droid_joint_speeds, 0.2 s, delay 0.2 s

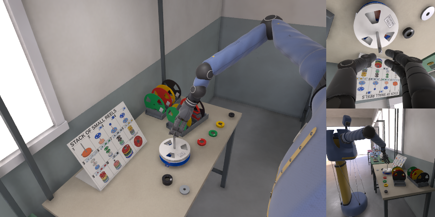R joints 99 59 -117 124 -43 -15 32, 698 -227 198, 35 33 -88, -45 88 15, 22, tips 0 -23 177, 15 21 179, -15 22 178. Torso joints 840. Base. Camera 208 611 1040, 45 -68 -58, -85 -52 -4

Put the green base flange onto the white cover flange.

[0.17, 0.12, -0.01, -0.01, -0.30, -0.08, 0.55, 0.97, 0.000, 0.027, -0.010, 0.000, -0.023, -0.008, 0.000, -0.021, -0.008, -0.015, 0.000, 0.000, 0.00]
